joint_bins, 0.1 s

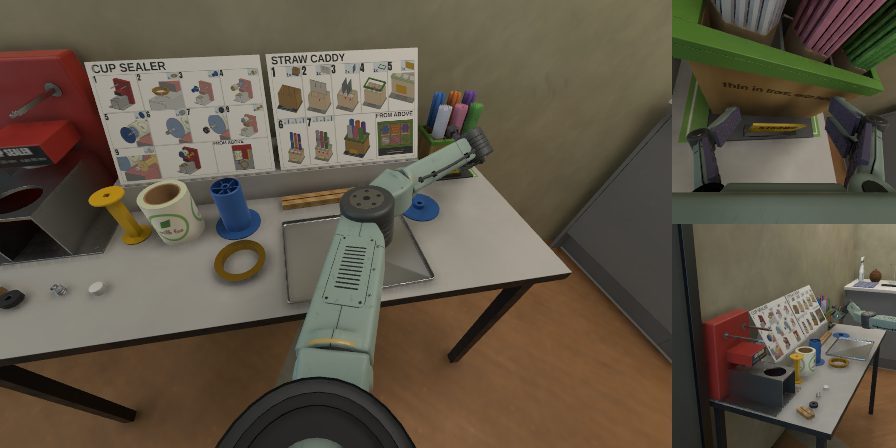R joints 15 85 83 49 -46 -53 99, 922 -523 65, 70 -35 -63, -9 -91 40, 105. Torso joints 569. Base. Camera 235 -14 550, 69 -12 -72, -17 -98 0

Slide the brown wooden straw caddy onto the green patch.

132 128 126 117 125 132 135 222 128 128 128 128
